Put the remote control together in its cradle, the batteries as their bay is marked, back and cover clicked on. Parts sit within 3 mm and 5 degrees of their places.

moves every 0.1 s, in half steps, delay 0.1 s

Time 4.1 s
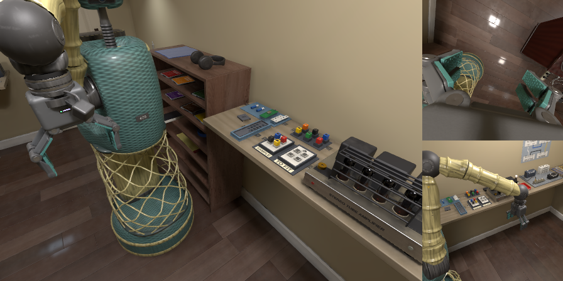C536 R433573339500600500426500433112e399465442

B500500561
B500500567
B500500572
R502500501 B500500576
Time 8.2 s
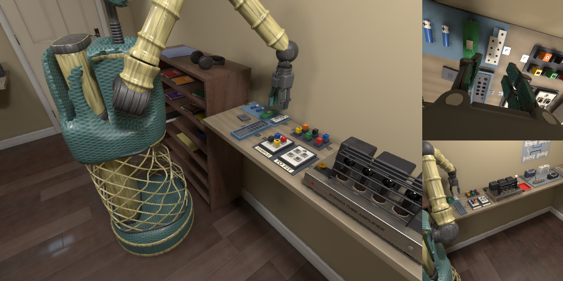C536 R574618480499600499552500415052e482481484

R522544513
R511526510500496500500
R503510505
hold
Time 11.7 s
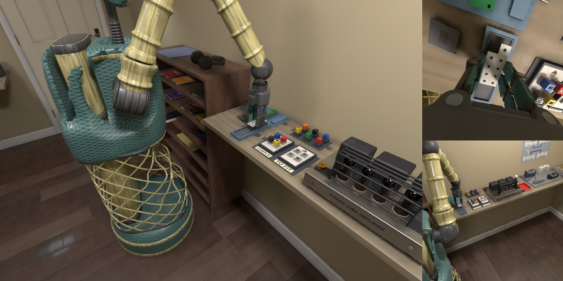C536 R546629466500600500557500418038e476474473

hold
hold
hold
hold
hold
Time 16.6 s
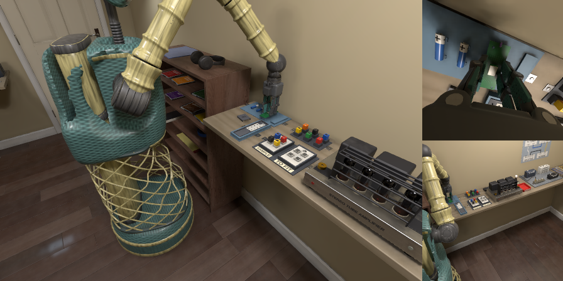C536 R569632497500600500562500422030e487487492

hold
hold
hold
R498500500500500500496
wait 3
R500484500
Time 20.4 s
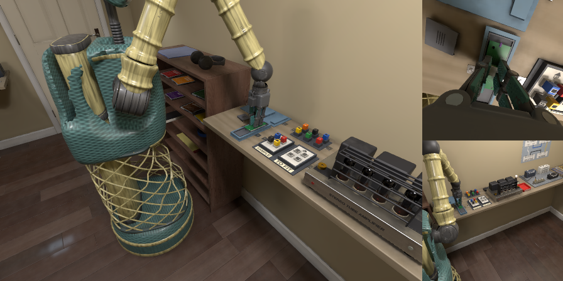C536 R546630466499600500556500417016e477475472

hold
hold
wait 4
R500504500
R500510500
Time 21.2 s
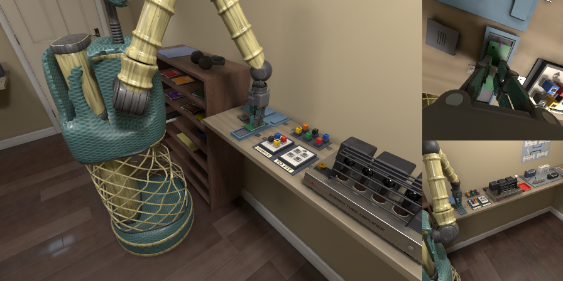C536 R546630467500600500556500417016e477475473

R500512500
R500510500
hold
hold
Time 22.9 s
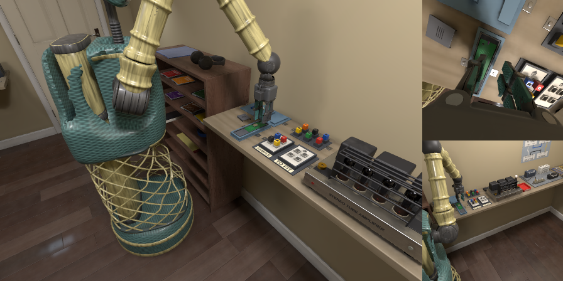C536 R554621461500600500567500426046e474473468

R584468433500456500500e539514426
R583468435500458500500
R581468438498458499500
R583470435498458499500
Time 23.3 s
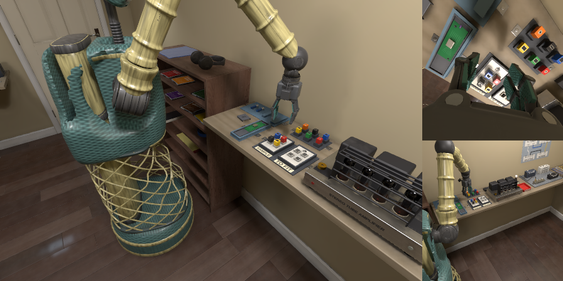C536 R573614447499600501587501450062e482475451

R584470435500458498500
R583470435500460498500
R581470438500460500500
R583468437500458500500
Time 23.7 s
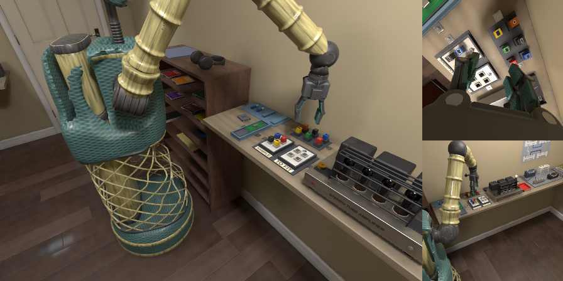C536 R591607433500600500598501479062e490481435

R583470435500458498500e538540441
R583470435500458498500
R581468438500458498500
R583468437500460498500
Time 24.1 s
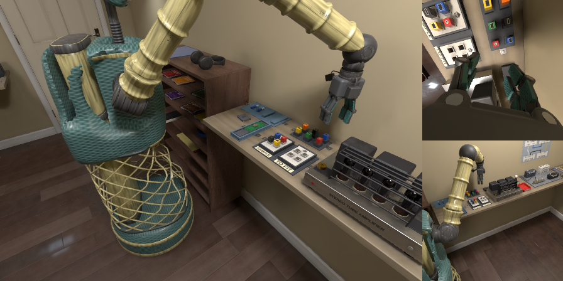C536 R611599417499600500599501515062e502493418

R583472437500460498500
R581484438500460498500
R580498440500460498500
R569526447500464498500
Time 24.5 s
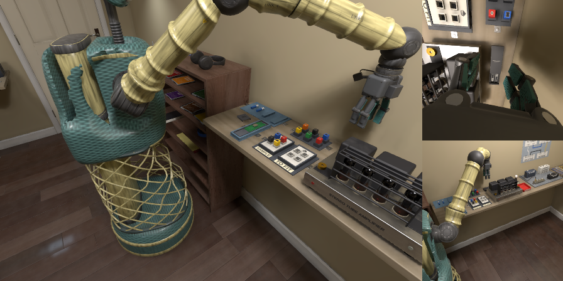C536 R629595404499600500590500544062e513508409

R554556461500472498500
R535584476500482498500
R518598489500492498500
R506598499
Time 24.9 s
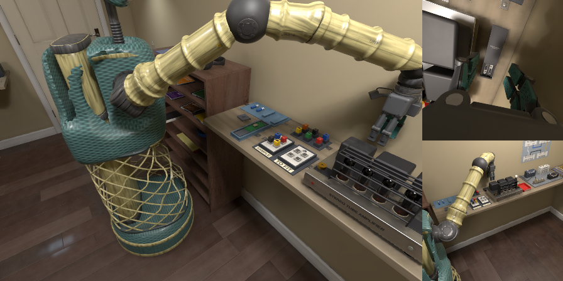C536 R637609397499600500583500556062e521519406

R501584504
R499558504500500498500
R497536503
R499516502
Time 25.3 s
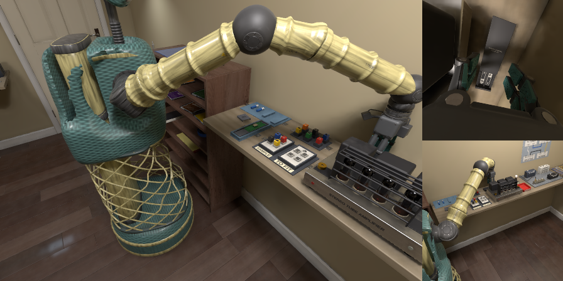C536 R638625397500600500582500557062e525526405

hold
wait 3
R498498500
hold
R496496501
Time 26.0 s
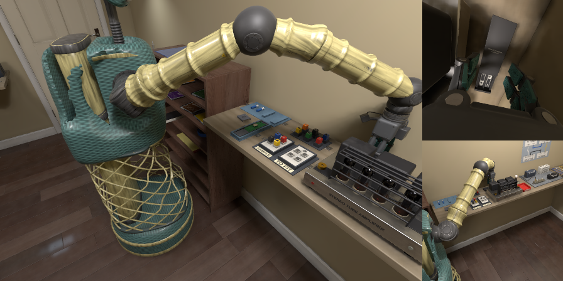C536 R638626397500600500582500557062e525527405

hold
R499498502
hold
hold
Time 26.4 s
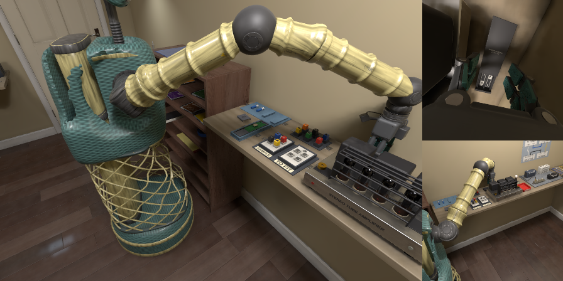C536 R638626397500600500582500557062e525526405

R496518501
R492538502
R494542501
R498532500
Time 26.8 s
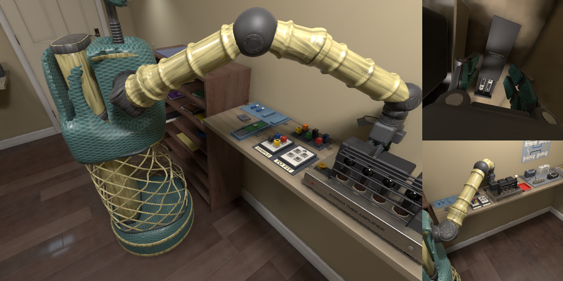C536 R637632398500600500582500557062e526528405

R498516500
R499504502
hold
R499500502498500500473
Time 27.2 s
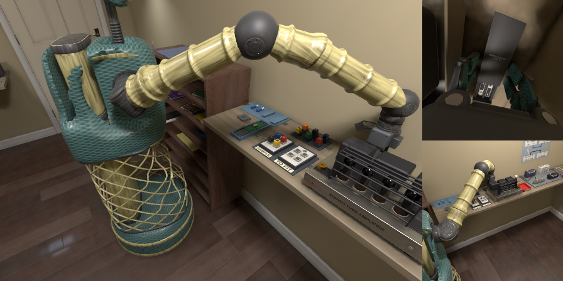C536 R637635398500600500582500557062e526529405

hold
R498498500500500500500
hold
R500498500
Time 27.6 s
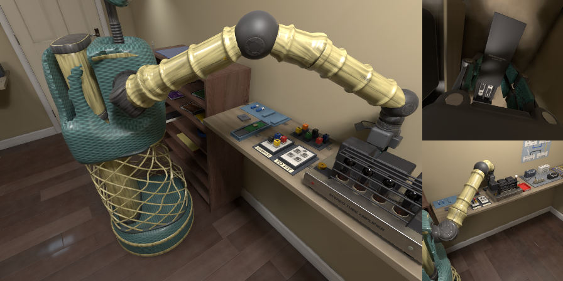C536 R637635398500600500582500557047e526529405

hold
hold
hold
R498484500
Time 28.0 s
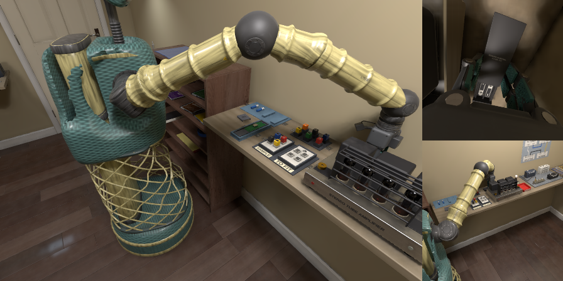C536 R637635398500600500582500557047e526530405

R498466500
R499442502
R499424502
R499408502
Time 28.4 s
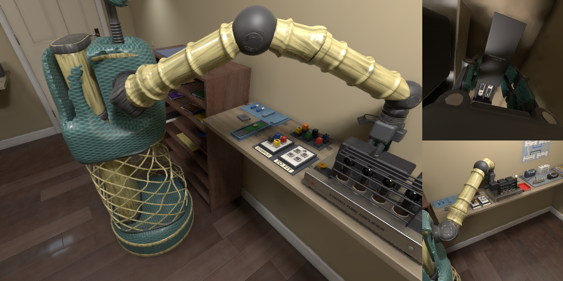C536 R637626398500600500582500557047e525527405

R500396502
R500388502e483466515
R499388502
R494390508500504500500
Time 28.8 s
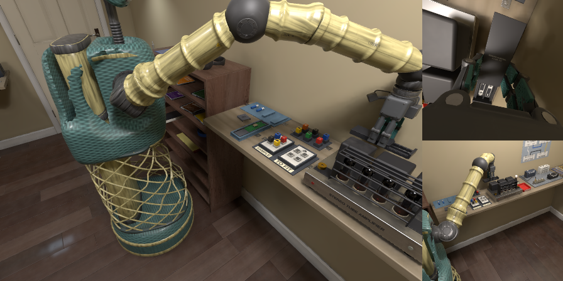C536 R637601398500600500582500557047e519517407

R483400513500508500500
R465418525500516500500
R448444540500524502500
R433478554500532502500
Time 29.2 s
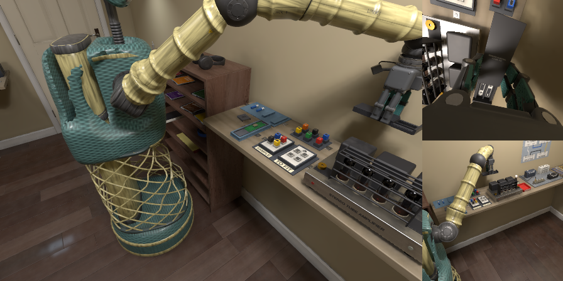C536 R630584403500600500589499547047e511506409

R423508561500538502500
R419528562500540502500
R417534563500540502500
R417538565500540502500
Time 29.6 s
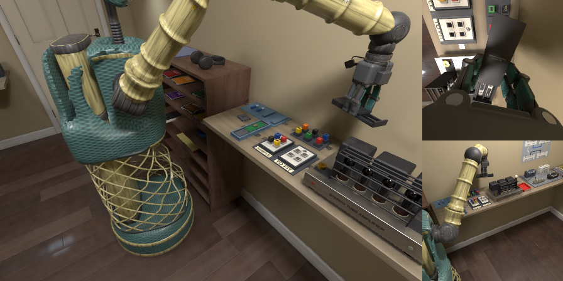C536 R613589415500600500598500519047e499492415

R419538564500538500500e457450557
R419538562500538502500
R419536564500540502500
R417536565500540502500
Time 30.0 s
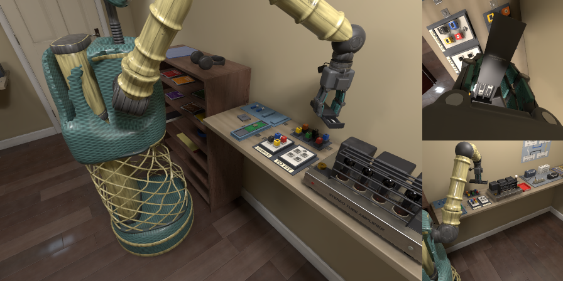C536 R597596427500600500600500494047e492484424

R419536562500540502500
R419538562500538502500
R419538562500538502500
R419538562500540500500
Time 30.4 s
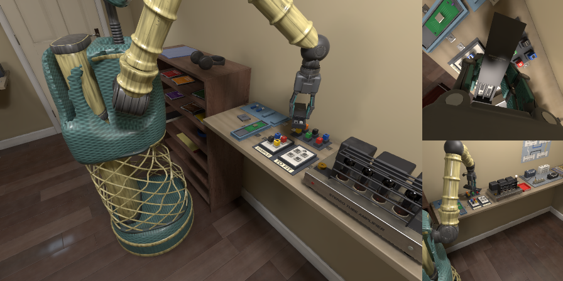C536 R580605440500600500594500465047e484476438

R419536564500540500500e469480578
R419538564500538502500e470486578
R419540564500538502500e471490573
R421540562500538502500e470492570
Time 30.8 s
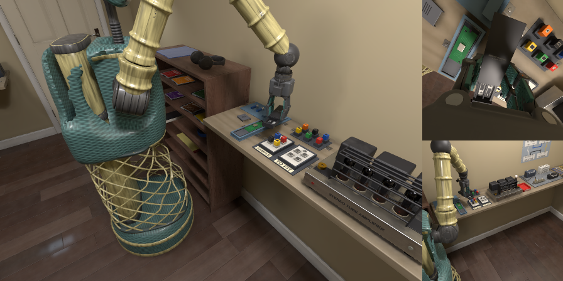C536 R562614453500600500579500439047e477472455

R422538559500538502500e474494567
R434540550502532501500e483500554
R450542538502524500500e496506540
R471538522500514500500e507508521
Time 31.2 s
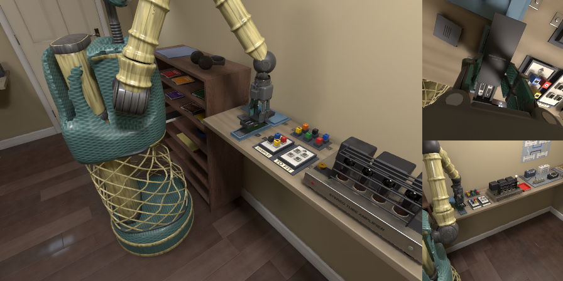C536 R547622465500600500561500421047e471471469

R486528510500506502500e514508507
R495514505
hold
hold
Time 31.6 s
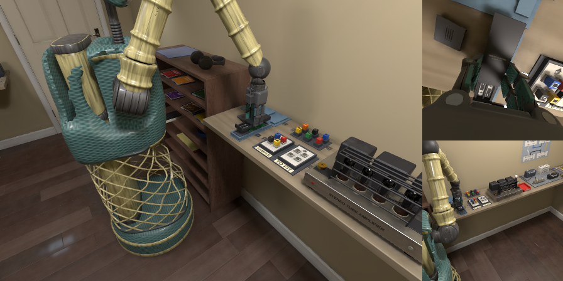C536 R544627467499600501557501418047e473473472

hold
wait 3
R494500491500502498500
R490502484
R487504483
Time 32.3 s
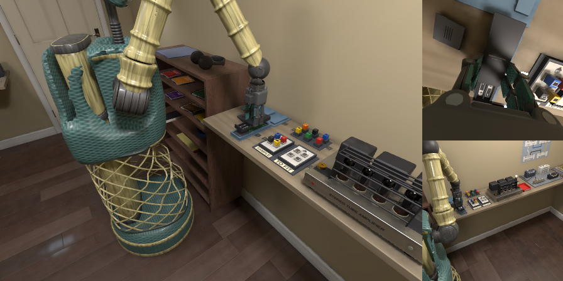C536 R543628466500600500556500417047e473473472

R490506486
R494510491
R497512497
R500512498
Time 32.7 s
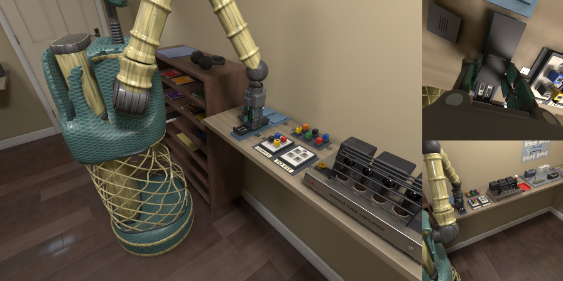C536 R541630463500600500556500417047e474473469

R500510500
R500506500
hold
hold
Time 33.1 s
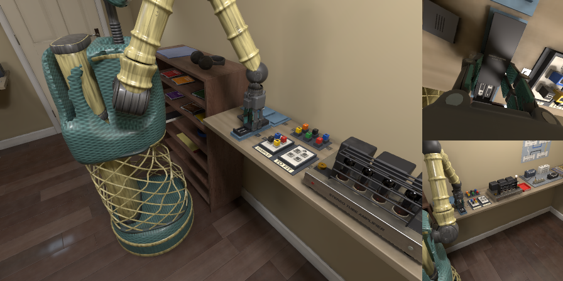C536 R541631463500600500556500417047e475473469

R500508500
R500516500
R500522500
R500526500
R500528500
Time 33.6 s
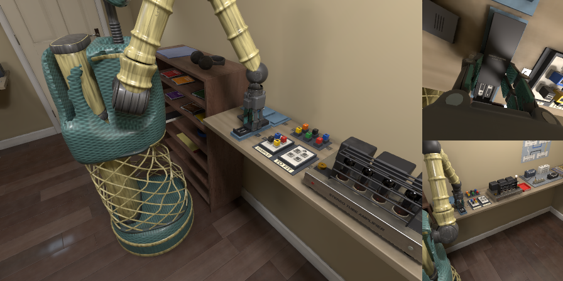C536 R541631463500600500556500417047e476474469

hold
R500520500
R500508500
R500498500
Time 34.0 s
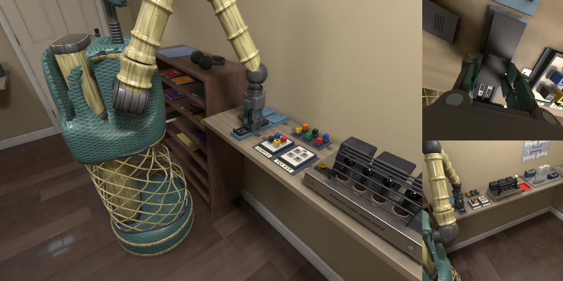C536 R541631463500600500556500417047e476474469

R500490500
hold
hold
hold
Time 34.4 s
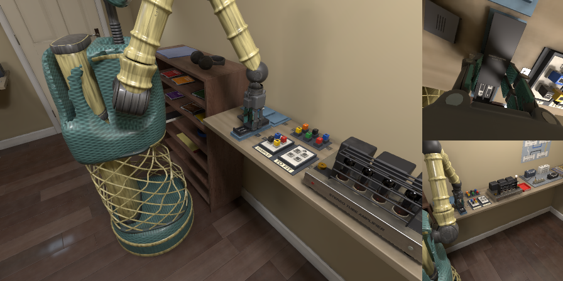C536 R541630463500600500556500417047e474473469

hold
hold
R498502500
R500508500
R500508500
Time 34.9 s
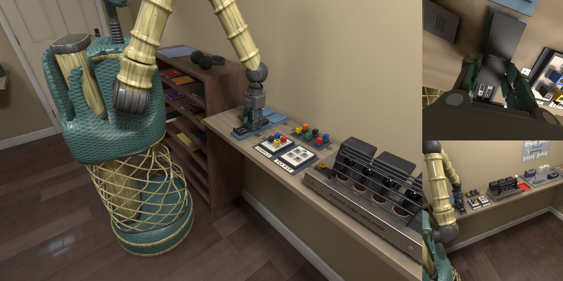C536 R541631463500600500556500417047e474473469

R500504500
hold
hold
R500502502500500500511
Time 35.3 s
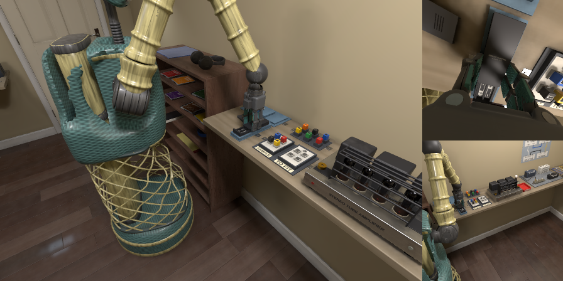C536 R541631463500600500556500417047e475473469

hold
hold
R500500500
hold
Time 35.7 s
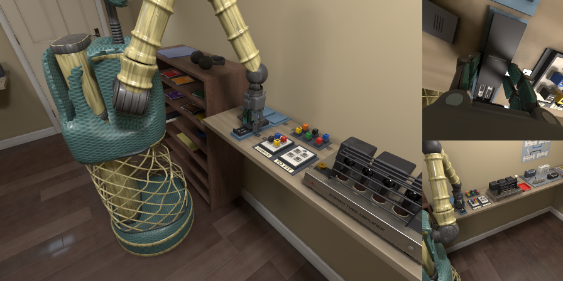C536 R541632463500600500556500417058e476474469

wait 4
R500500500
hold
hold
R500486500
R500470502
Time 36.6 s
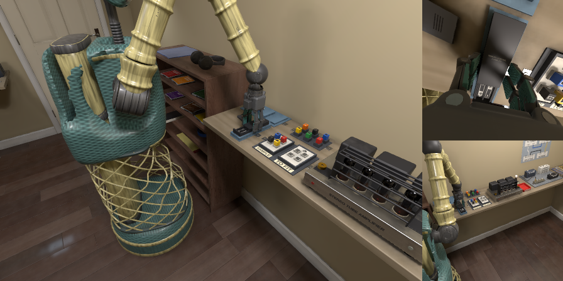C536 R541632463500600500556500417058e476474469

R503462514
R510466530500500500470
R528476567e490506550
R540488601e504518571
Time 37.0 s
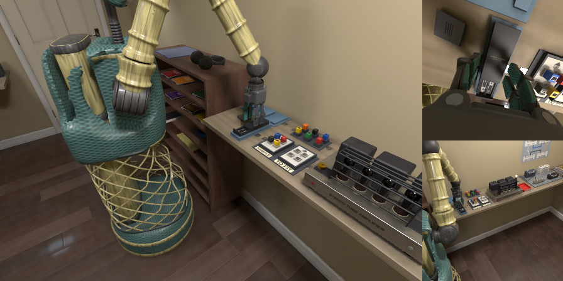C536 R543624467500600500556500417042e470472474

R543498613e511524574
R542502609e513528567
R541504603e516528556
R539504602e524522531
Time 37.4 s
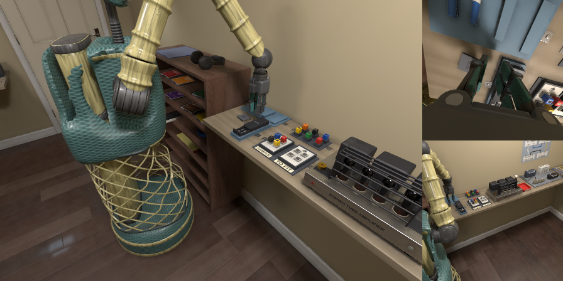C536 R551623488500600500556500417028e471476487

R536508592500498500500e530520513
R530510577e533518500
R521512550e526514497
R512508530e515508502
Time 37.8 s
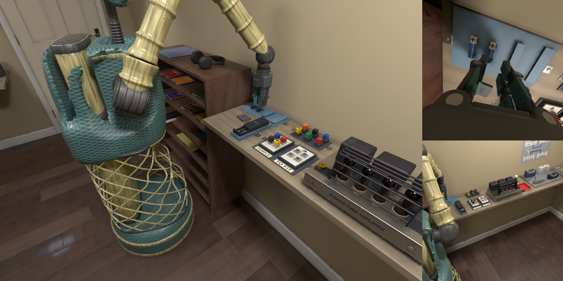C536 R559625509500600499557500418028e478482492

R503506514e507506502
Re502502500
hold
hold
